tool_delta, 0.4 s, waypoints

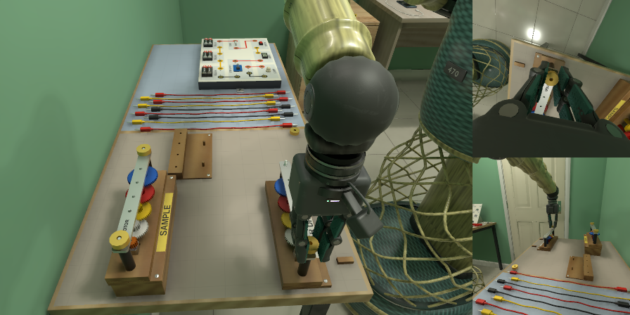R 112 389 269, 0 100 -1, -100 0 -5, 20. Camera 499, 0 65 76, 100 -1 0

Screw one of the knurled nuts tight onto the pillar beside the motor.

R500500500500500434496
